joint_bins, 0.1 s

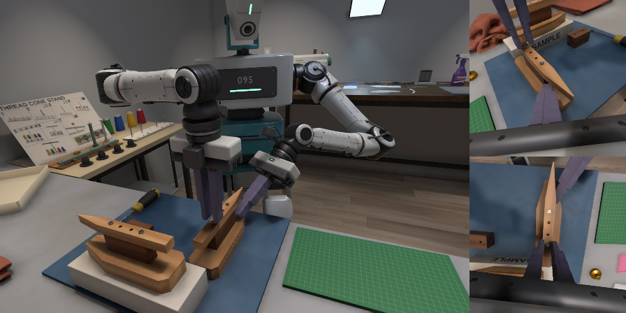R joints 97 18 -91 70 -84 93 -99, 546 -97 118, -1 0 -100, 49 87 0, 16. L joints 41 35 -61 123 -144 56 22, 455 -38 56, 48 -65 -59, -81 -59 -1, 0. Torso joints 300. Camera 982 -40 422, -92 -1 -38, 1 100 -6

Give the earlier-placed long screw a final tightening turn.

126 127 129 127 126 128 85 32 128 128 128 128 128 128 128 0 128
